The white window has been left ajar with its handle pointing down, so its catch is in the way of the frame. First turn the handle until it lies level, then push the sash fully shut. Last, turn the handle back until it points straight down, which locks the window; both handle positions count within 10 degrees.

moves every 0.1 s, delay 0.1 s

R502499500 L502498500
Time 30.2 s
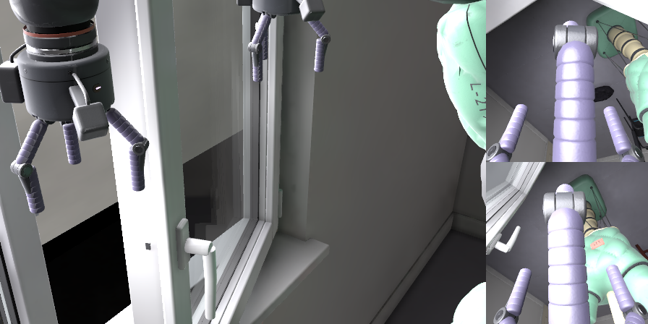C528 R514569454500600500560500580102e601504440 L457575379500600500560500580102e528503326

R502502497498500503500
R502507492496500506500
R502513486494500511500
R503519481492500515500
R503523478491499519500
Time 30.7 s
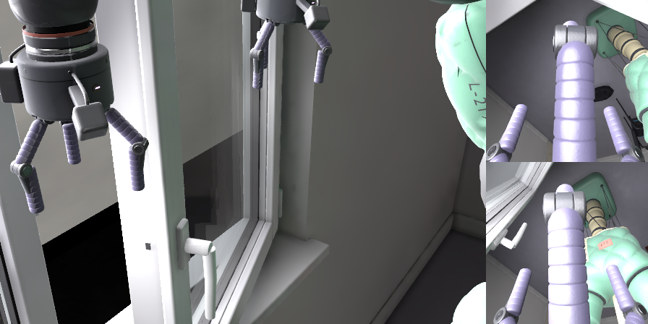C528 R514572450491600495559509580102e604503440 L457574379500600500560500580102e528503326

R502525476492498521500
R501527475494497521500
R500528475497497521500
R499529475499496522500
R499528474501496522500
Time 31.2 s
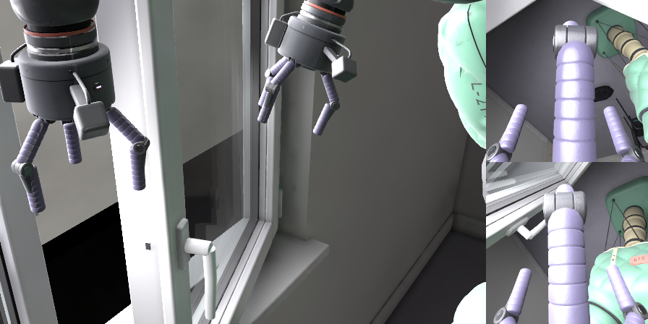C528 R513585440462591486549533580102e618502438 L458574379500600500560500580102e528503326

R499528474503495521500
R498529475506495521500
R497529476508496520500
R497529476509496520500
R496528475509496520500
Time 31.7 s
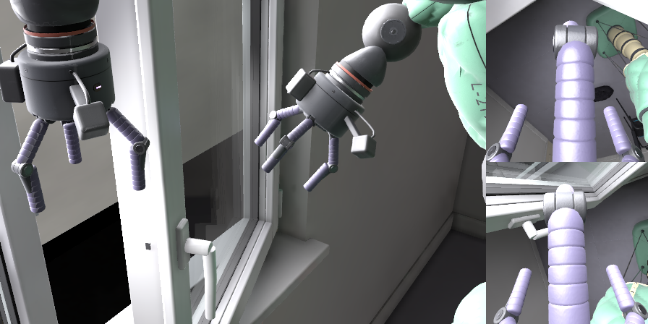C528 R511599429435576489531540586102e624505436 L458574379500600500560500580102e527503326

R495528475510496520500
R494527475510497519500
R494527476511498519500
R493526478512499518500
R492526479513500518500
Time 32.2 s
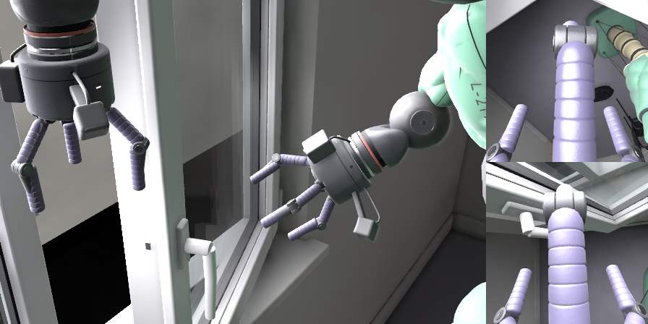C528 R508613417415553497516530594102e611512434 L458574379500600500560500580102e527503326

R491524480514501518500
R490524481514502517500
R489523483514503517500
R488522484513505517500
R487521485513507517500
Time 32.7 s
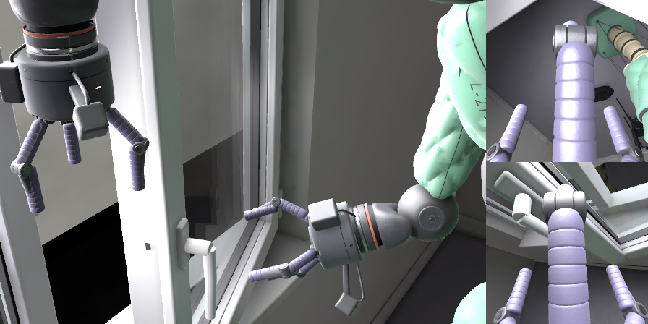C528 R502623410405531508513514598102e593523428 L457574379500600500560500580102e527503326

R486520486512508517500
R486518488511509516500
R487515491508509514500
R490511494506508511500
R493507496504506508500
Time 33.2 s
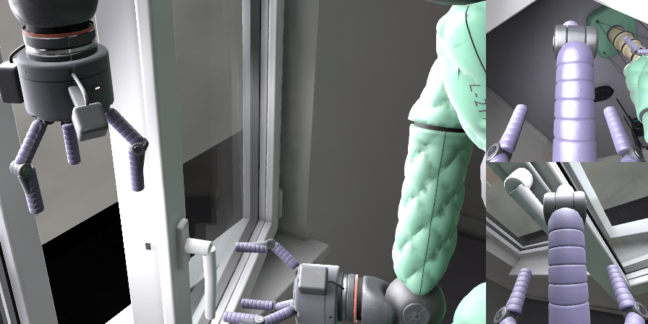C528 R495633404403504525525501597102e571548413 L457575378500600500560500580102e528503326

R496503498
R499500499501502502500
hold
R501499500
hold
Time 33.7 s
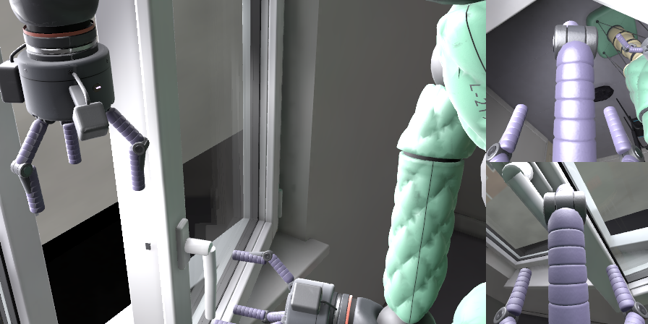C528 R493634404404500529529500596102e569552410 L458574378500600500560500580102e528503326

R501499500500500500460
R497498502500500500460
R491498504500500500460
R486498505
R485498505500500500460
R487498504500500500460
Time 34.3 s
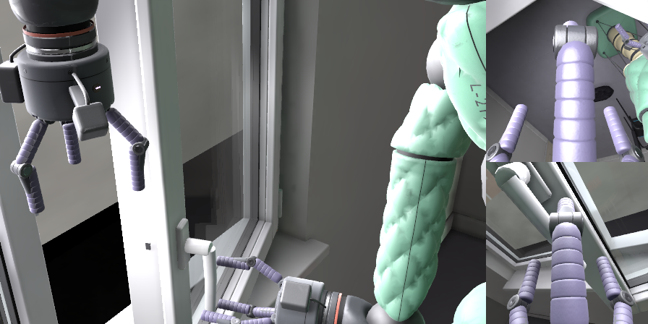C528 R489634405404500529529500596068e568552411 L457574378500600500560500580102e528503326

R490498504500500500460
R494498503500500500462
R497499501
R499499501
R500499500
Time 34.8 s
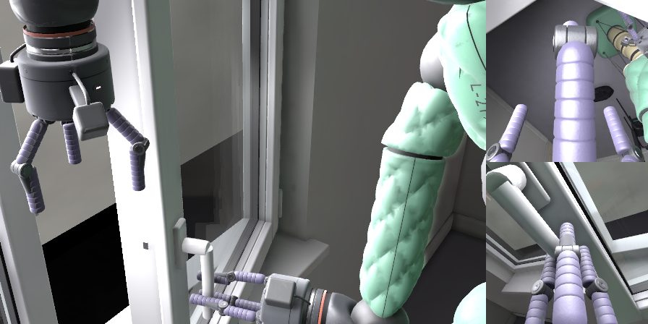C528 R485634406404500529529500596025e567553413 L458574378500600500560500580102e528503326

R501498503504500499500
R503498507509500497500
R505497512516500495500
R506496517523500493500
R507494521526501493500
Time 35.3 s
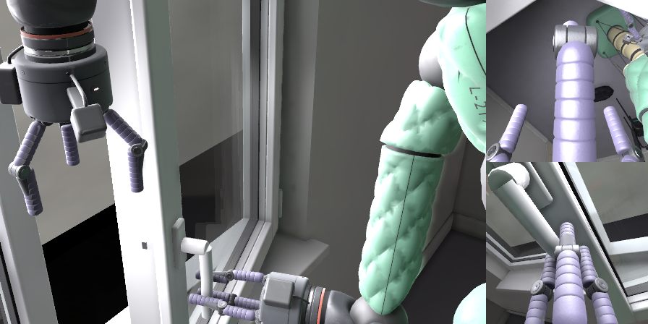C528 R485634408404500527527488595027e567552415 L457575378500600500560500580102e528503326

R507493522527501493500 L503498503
R507491522527501493500
R507490521527502493500
R507488521527502493500
R506487520526502493500
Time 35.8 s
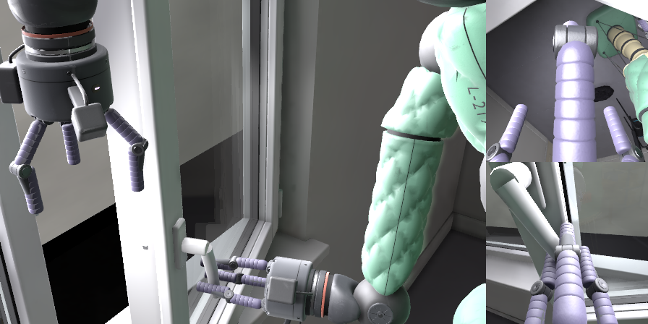C528 R488631414404500527523454586027e569550422 L457575378500600500560500580102e528503327

R505485520527502494500
R505484519526502494500
R505482518527502494500
R504481517527502494500
R504480516527502494500
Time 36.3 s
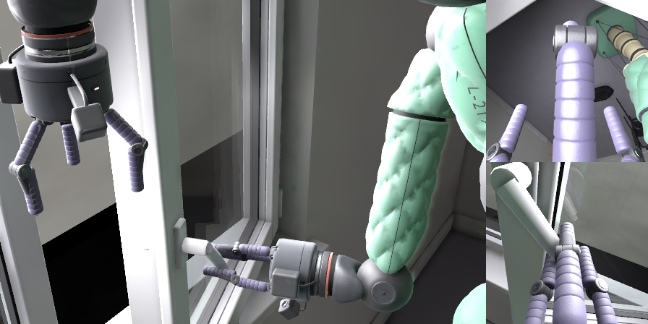C528 R489628418404501527518428568027e572546425 L457575378500600500560500580102e528503327

R503479515527502495500
R503478513527502495500
R503477512527502495500
R502476511528502495500
R502475509528501495500
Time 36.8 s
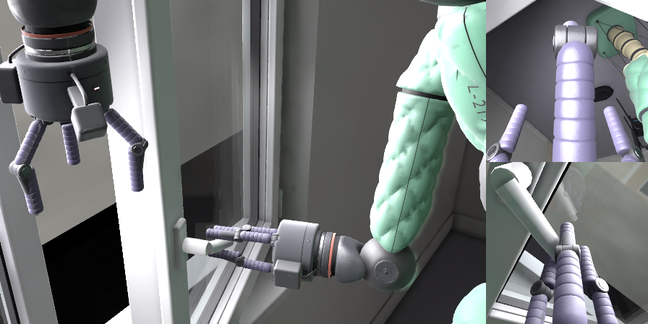C528 R490622422404502527510409540027e575541428 L457575378500600500560500580102e528503326

R501474508528501495500 L503498501
R501474506528501495500
R500474505528501495500
R500474503528501495500
R499473501528501495500
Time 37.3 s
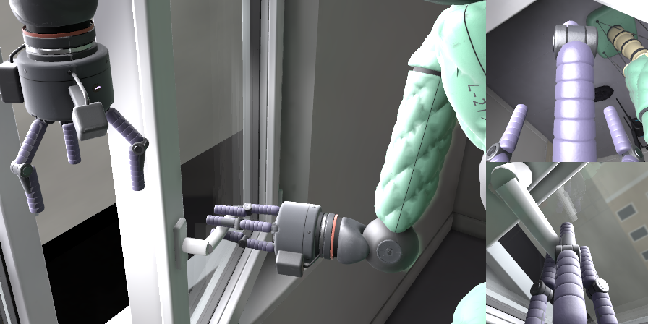C528 R491616424404502528500400507027e580535429 L457575379500600500560500580102e528503326

R499470500528500495500
R495474500522501497500
R489479503513502501500
R477481507505505504500
R465484512499507506500
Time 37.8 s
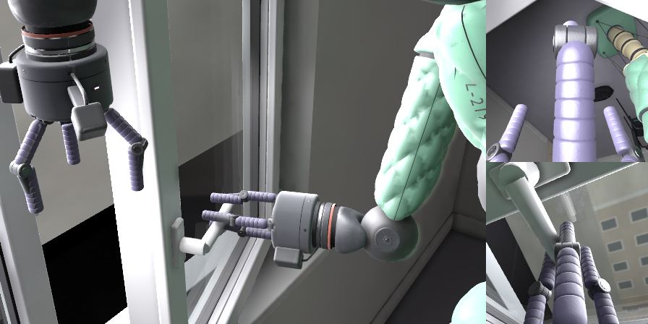C528 R489612424405504530491402484031e582531427 L457575379500600500560500580102e528503326

R454487517495510507500
R447487521492512508500
R444491524490513508500
R445494526489513508500
R450495526492512506500
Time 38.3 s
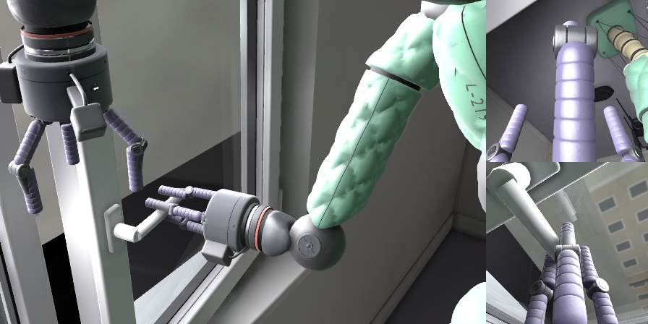C528 R466613432411501545497400497027e569539424 L457575379500600500560500580102e528503326

R458495523496510504500
R469495519498508502500
R479495514499506501500
R489495508
hold
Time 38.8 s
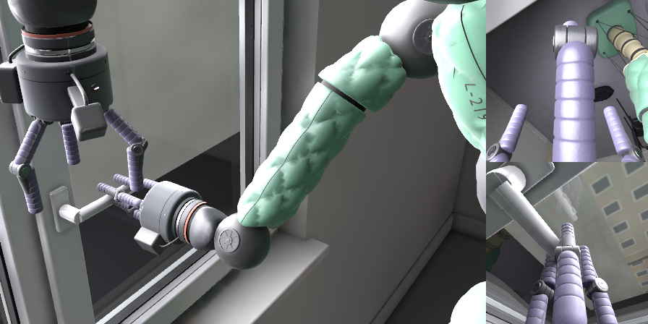C528 R448613442418500558500400501025e557548423 L457575379500600500560500580102e528503326

R502497500
hold
R503497500
hold
R501496501
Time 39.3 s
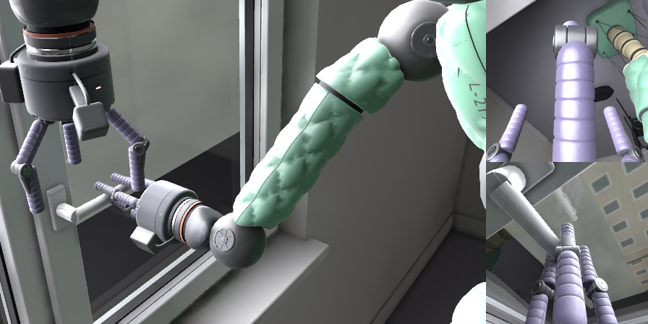C528 R448613442419500558500400501025e556549423 L457575378500600500560500580102e528503326

R499496502
R499496503
R499496503
R500496503
R500496502
R499499503496499503500 L503498500
